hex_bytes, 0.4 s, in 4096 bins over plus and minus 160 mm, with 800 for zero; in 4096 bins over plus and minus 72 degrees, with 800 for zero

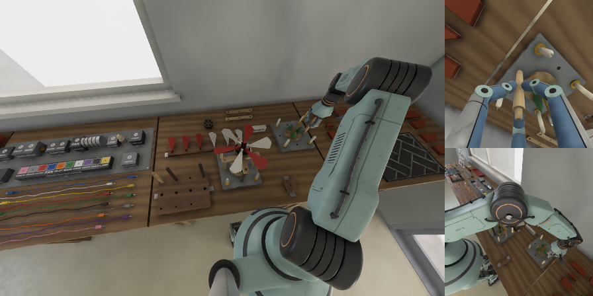R 499 646 545, 0 100 0, -95 0 -32, 9, tips 0 -12 146, 11 7 145, -11 7 146. Base. Camera 754, 0 86 51, 100 0 0

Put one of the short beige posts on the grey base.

8097FF8F2800800800EC88008317D17C77CF7C283E7E57B9800800800
